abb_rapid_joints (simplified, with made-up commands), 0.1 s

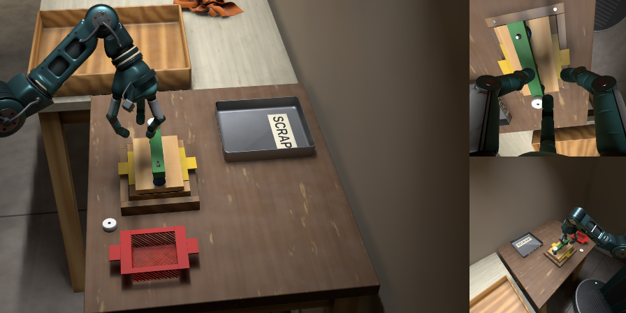R joints 34 19 106 -37 -103 -131, 383 -281 162, 0 0 -100, 15 99 0, 42, tips 0 -29 153, 25 15 153, -25 15 152. Torso joints 796. Base. Camera -622 -904 1061, 71 28 -64, 39 -92 2
MoveAbsJ [33.8,19.2,106.2,-36.8,-103.0,-131.1], v10, fine, tool0;
g_MoveTo 41.8;
Set_thumb [0.0,-29.3,153.0];
Set_index [25.1,14.5,153.0];
Set_middle [-25.3,14.6,152.5];
Set_torso [796.0];
Set_base [0.0,0.0,0.0];

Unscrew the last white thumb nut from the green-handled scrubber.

MoveAbsJ [28.4,29.3,88.3,-42.5,-109.1,-110.8], v800, fine, tool0;
g_MoveTo 41.7;
Set_thumb [0.0,-29.1,152.9];
Set_index [25.0,14.6,153.0];
Set_middle [-25.5,14.6,152.4];
